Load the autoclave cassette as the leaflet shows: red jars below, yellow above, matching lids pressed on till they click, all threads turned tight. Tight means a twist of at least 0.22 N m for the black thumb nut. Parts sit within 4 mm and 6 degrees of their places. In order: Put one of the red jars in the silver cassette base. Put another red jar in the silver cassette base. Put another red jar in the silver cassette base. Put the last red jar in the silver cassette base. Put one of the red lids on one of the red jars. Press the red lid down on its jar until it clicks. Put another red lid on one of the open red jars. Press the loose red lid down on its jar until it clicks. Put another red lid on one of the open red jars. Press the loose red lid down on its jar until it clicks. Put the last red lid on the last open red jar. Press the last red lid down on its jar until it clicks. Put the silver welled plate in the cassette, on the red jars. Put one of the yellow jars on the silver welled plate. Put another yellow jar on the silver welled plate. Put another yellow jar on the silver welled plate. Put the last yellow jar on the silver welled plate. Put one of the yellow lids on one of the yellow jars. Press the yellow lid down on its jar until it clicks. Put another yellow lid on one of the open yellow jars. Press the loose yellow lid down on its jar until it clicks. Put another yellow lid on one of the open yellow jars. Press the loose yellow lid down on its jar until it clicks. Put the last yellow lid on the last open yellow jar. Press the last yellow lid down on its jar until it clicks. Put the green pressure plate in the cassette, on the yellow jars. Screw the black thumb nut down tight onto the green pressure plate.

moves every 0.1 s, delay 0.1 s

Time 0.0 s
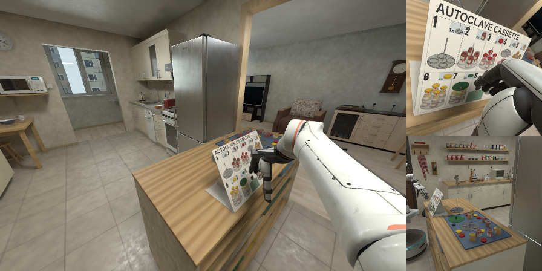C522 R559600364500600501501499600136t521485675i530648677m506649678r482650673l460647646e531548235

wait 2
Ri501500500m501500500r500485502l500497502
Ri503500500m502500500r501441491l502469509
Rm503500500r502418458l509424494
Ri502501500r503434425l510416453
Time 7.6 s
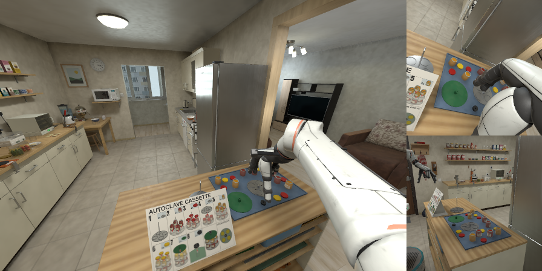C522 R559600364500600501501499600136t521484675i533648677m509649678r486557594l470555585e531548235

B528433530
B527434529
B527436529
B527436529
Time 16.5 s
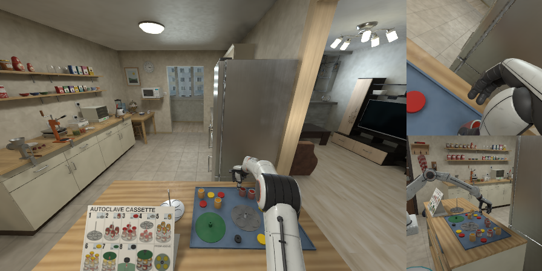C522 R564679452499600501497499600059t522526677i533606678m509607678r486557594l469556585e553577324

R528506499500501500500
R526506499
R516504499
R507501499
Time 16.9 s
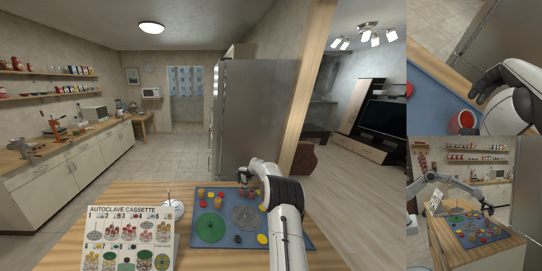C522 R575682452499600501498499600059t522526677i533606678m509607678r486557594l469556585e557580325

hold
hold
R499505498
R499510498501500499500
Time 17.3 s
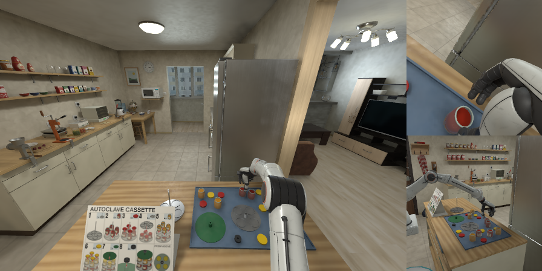C522 R577682452499600501498499600059t522526677i533606678m509607678r486557594l469556585e558580326

R499516498
R499517499
R499517499
R500513499t500505500i500498500m500497500
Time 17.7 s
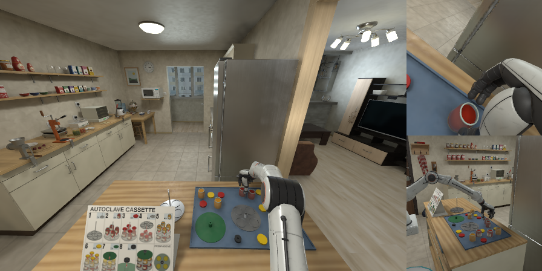C522 R576688452500600502498498600059t522526677i533606678m509607678r486557594l469556585e558582327

R500507499t500507500i500496500m500495500
R500503499m500495500
Rt499500500i500496500m500495500
Rt500499500i500496500m500495500
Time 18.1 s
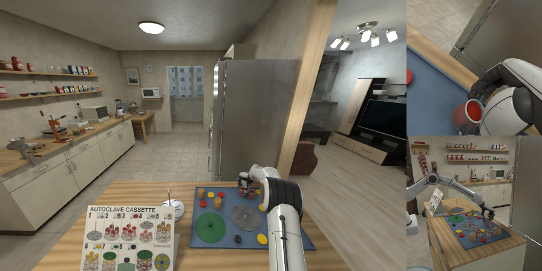C522 R576693452500600502498498600049t522532677i533603678m509602678r486557594l469556585e558584328

Rt500501500i500501501m500499500
Rt501512498i500499500m500497499r500500498l501500498
R500498498t502521495i499493498m500493497r500500496l501500496
R499491499t502526493i499489497m500489496r500500496
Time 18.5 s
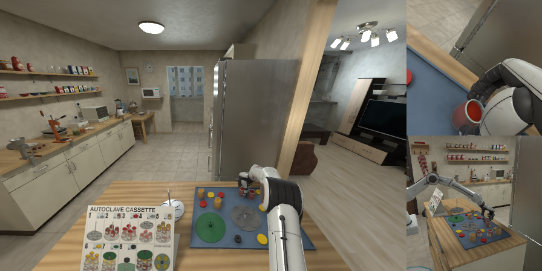C522 R576693452500600502498498600048t522532677i533602678m509600678r486557593l470556584e558584328

R497481499t501523494m500488496r500500496l501501496
R488467497t501523495i499488498m500487496r500500496l501501496
R477459494r500500496
R463462492t501524494r500501496l500501497
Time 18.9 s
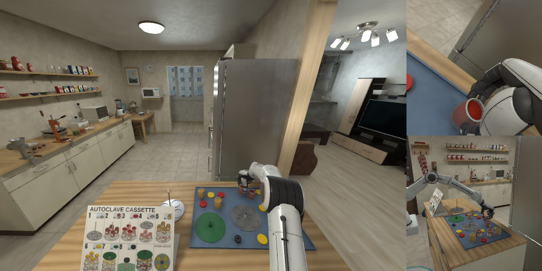C522 R574686451500600502498498600045t522535676i534601678m509600678r486557588l470557579e557580325

R455471490r499501496l500501497
R451478489
R449479489r499501497l500501497
R449480489
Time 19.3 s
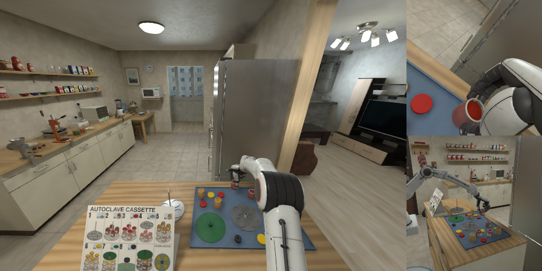C522 R556673448500600502498498600045t522534676i534601678m509600678r486558583l470558575e548570318

R450480489500499501500r500502498l500501498
R449480489500496501500
R450480489499493500500t502524494r500502499
R450480488499491500500
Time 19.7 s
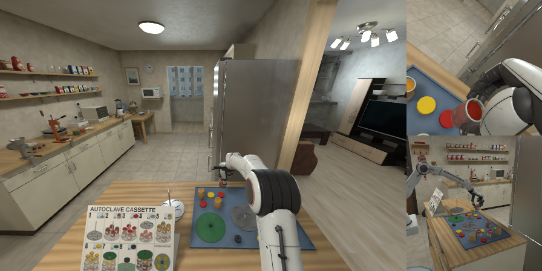C522 R534665443500600503496497600045t522534676i534601678m509600678r486559580l469559573e540564312

R450480489499490501500
R450480489499489501500
R451480489500489501500
R450480489500490501500
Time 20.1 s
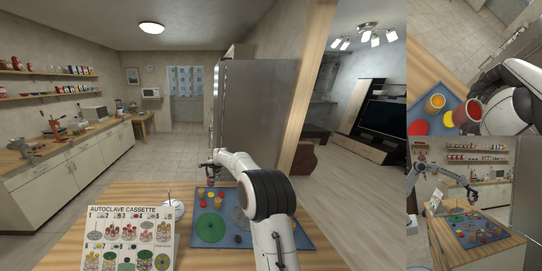C522 R512656439500600502481498598045t522534676i534601678m509600678r486560580l469559572e534561308

R450479489500490501500
R451480489500490501500
R452481489500490501500
R451480489500490501500
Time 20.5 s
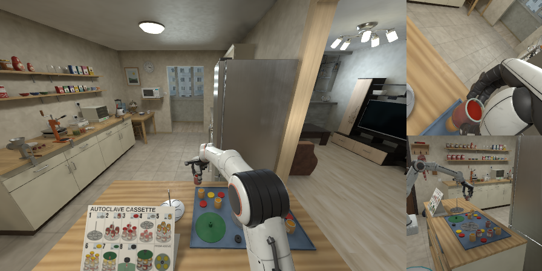C522 R490648434500600502467498594045t522534676i534601678m509600678r486560580l469559572e528560306

R450480489499490501500
R451481489500490501500
R451482489500491501500
R449488488500490501500
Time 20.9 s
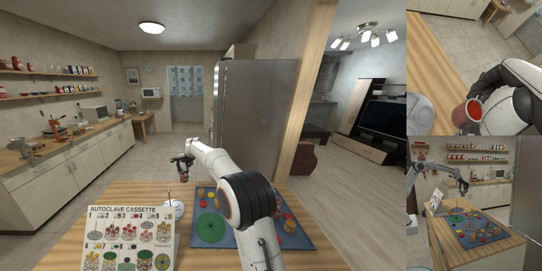C522 R468641430500600502453499588045t522534676i534601678m509600678r486560580l469559572e522561306

R449499489500490501500
R455514490500491501500
R461528491500492501500
R471540493500494501500
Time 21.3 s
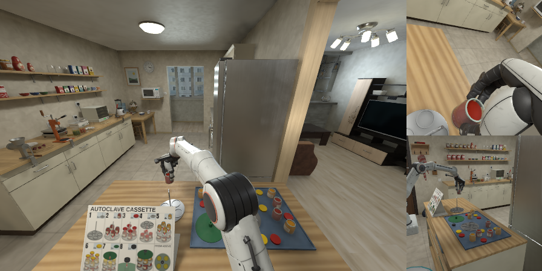C522 R445640426500600501440499580045t522534676i534601678m509600678r486560580l469559572e515566309

R480547495500496502500
R489551497500498502500
R494553498501499501500
R498553499501499501500
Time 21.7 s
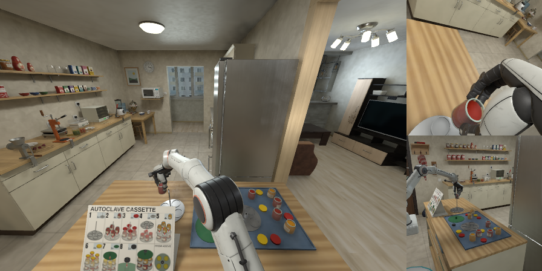C522 R435660424500600501435499576045t522534676i534601678m509600678r486560580l469559572e509572313

R501550499
R503537500
R503524499
R502510499
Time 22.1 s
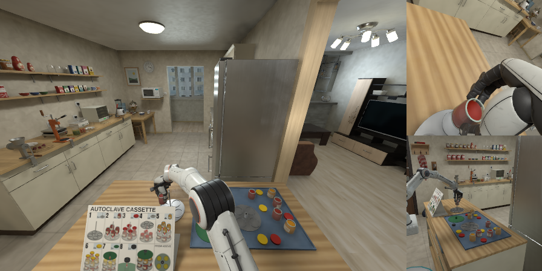C522 R434681423499600501434499575045t522534676i534601678m509600678r486560580l469559572e506578318

hold
hold
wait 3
R502498500
hold
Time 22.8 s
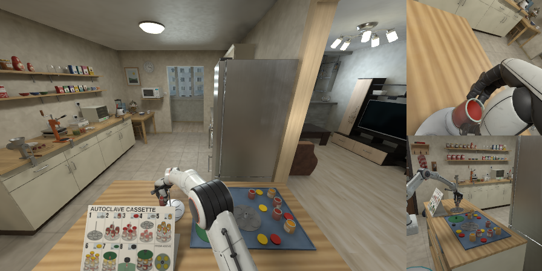C522 R434684424499600501434498575045t522534676i534601678m509600678r486560580l469559572e506579318

R502498499
hold
hold
R501502499
R502506499
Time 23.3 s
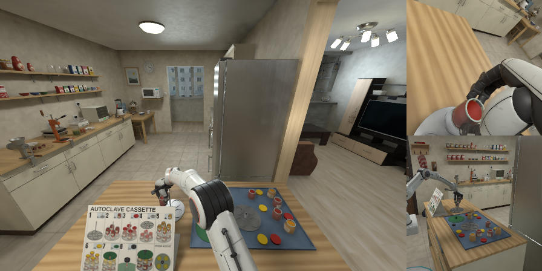C522 R434684424499600501434498575045t522534676i534601678m509600678r486560580l469559572e506579318

R502510498
R502510499
R501509499
R501507499t502518496i499491498m500490497r500501499
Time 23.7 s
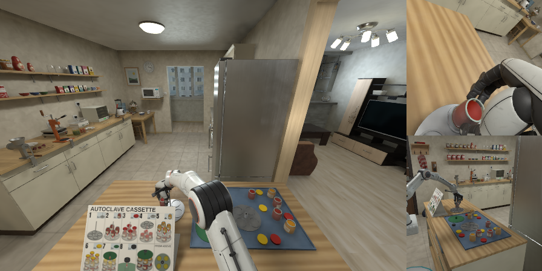C522 R435689424499600501434498575045t522534676i534601678m509600678r486560580l469559572e506580320

R501504499t501506499i500497499m500497499
R501501499t500499500i500501500m500501500r500499500
R501500499i500501500r500499500
Rt500499500i500502500m500502500
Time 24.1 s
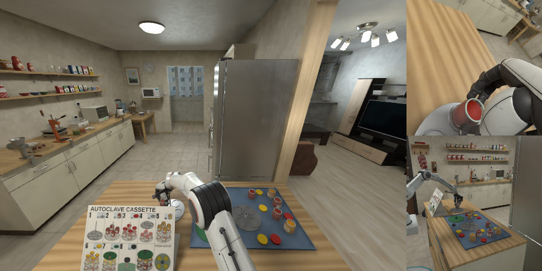C522 R434691424499600502434498575048t522532677i534602678m509602678r486560580l469559572e505581320

Rt500498500i500502500m500502500
Rt500494500i500505500m500505500r500500502l500499502
Rr500499502
Rt499496500i499501500m500502500r500498508l501498507
R501493499r500498506l501498505
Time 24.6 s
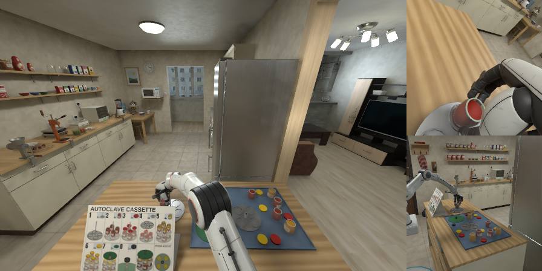C522 R434692424499600501434498575058t522527677i534607678m509606678r486559582l469558574e505582320

R501485499l502497505
R501470499r500500503l501498504
R501456498
R503447496500501500500r500500503l500500502
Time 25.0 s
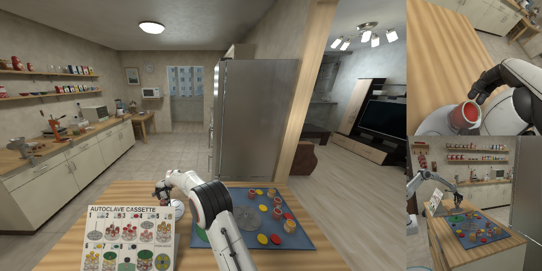C522 R435686424499600501434498575059t521526677i533606678m509607678r486557588l470555581e506579319

R507446493500502500500r499500503l500500502
R515449489500503500500r499500503l500501502
R525454485499505500500
R536464483499508500500
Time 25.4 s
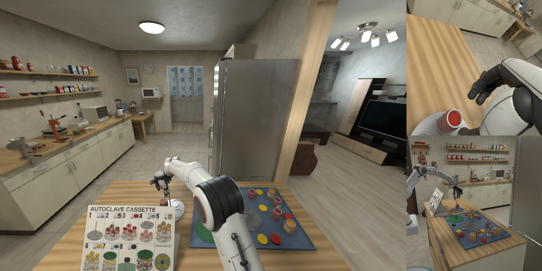C522 R438663421498600503437497577059t521526677i533606678m509607678r486557592l470555584e511569311

R545473485499509499500
R552482490499510499500
R554490495499511499500
R555497499499511499500
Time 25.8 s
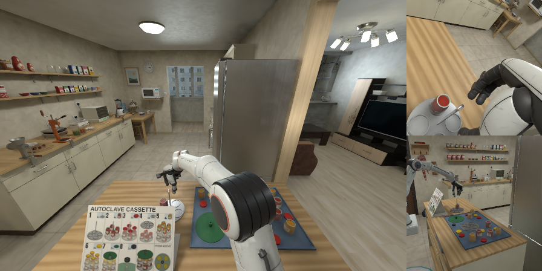C522 R455651415498600503447497585059t521526677i533606678m509607678r485558593l469555584e520557299

R557500502499511499500
R556504505499511499500
R556507507499511499500
R555508508499510499500
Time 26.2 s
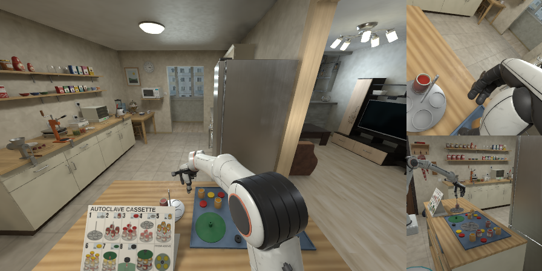C522 R479651416498600502462497593059t521526677i533606678m509607678r485558593l469555584e528553294

R555510509500510499500
R555512511500511499500
R553513512500511499500
R553514512500511499500
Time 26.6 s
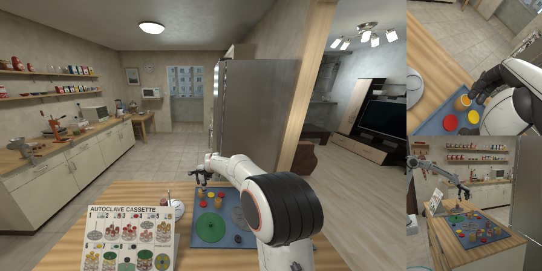C522 R502655421498600502477498597059t521526677i533606678m509607678r485558593l469555584e533553295

R552513512500511499500
R552513513500511499500
R552514514500511499500
R552514514501510499500
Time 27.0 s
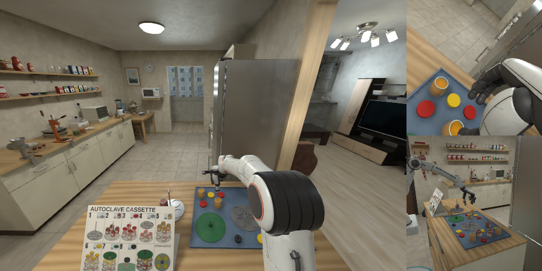C522 R524661426498600501494499600059t521526677i533606678m509607678r485558593l469555584e537555299

R553513514501510499500
R553513515500511499500
R552514515500511499500
R551514514501511499500
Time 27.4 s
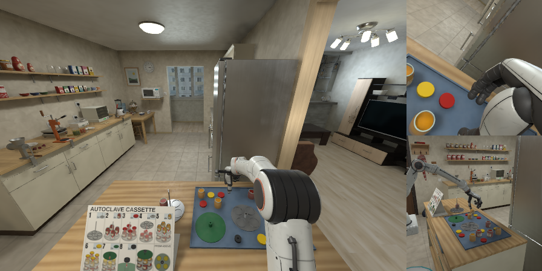C522 R546667433498600501509499600059t521526677i533606678m509607678r485558593l469555584e543559306

R552513514501511499500
R552513515501511499500
R552514515500511499500
R551514513500511499500
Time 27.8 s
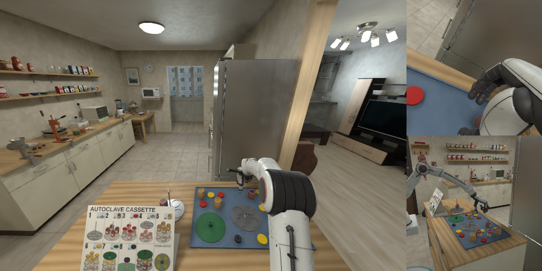C522 R569673439498600501525499597059t521526677i533606678m509607678r485558593l469555584e550566313

R550514513501510498500
R540514510501508498500
R525514506501505499500
R512510502501503499500
